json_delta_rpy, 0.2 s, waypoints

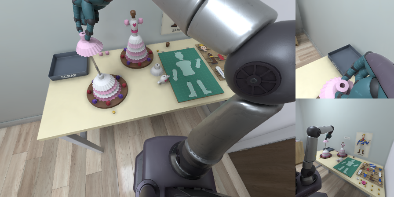R 386 376 315, -37 30 -88, 63 78 0, 10, tips 15 29 124, 15 63 125, 7 45 63, -10 43 56, -22 42 51. Base. Camera 9 157 546, 52 2 -86, 3 -100 0

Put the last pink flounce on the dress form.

{"arm": {"position": {"x": -5.5, "y": 7.9, "z": -2.8}, "rotation": {"roll": 0.4, "pitch": 0.0, "yaw": 0.5}, "grip": 0.00, "thumb": {"thumb_x": 0.2, "thumb_y": 7.4, "thumb_z": -2.0}, "index": {"index_x": 1.1, "index_y": -7.9, "index_z": -2.3}, "middle": {"middle_x": 0.0, "middle_y": 0.0, "middle_z": -0.1}, "ring": {"ring_x": 0.2, "ring_y": -0.5, "ring_z": 0.1}, "little": {"little_x": 0.6, "little_y": -0.4, "little_z": 0.5}}, "base": {"forward": 0.0, "left": 0.1, "turn_left": 0.0}}
